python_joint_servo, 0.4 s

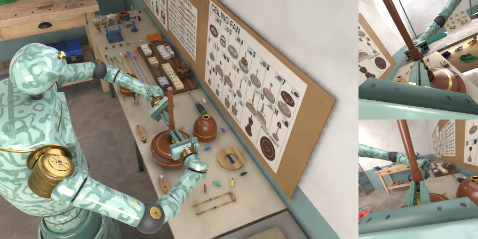R joints 60 31 -70 73 -39 65 -121, 523 -18 165, -5 100 2, 100 5 -1, 10. L joints 69 37 -87 75 -20 63 -171, 524 49 159, -1 -100 0, -78 1 -63, 2. Torso joints 313. Base. Camera 212 -854 1103, 27 67 -70, 93 -38 -1
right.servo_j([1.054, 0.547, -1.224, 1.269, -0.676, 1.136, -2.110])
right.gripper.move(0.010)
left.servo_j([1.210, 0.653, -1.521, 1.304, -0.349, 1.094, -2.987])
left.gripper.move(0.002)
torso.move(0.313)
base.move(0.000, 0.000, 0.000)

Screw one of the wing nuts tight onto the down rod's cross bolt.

right.servo_j([1.055, 0.548, -1.225, 1.269, -0.677, 1.135, -2.109])
right.gripper.move(0.000)
left.servo_j([1.205, 0.654, -1.517, 1.299, -0.352, 1.101, -2.999])
left.gripper.move(0.041)
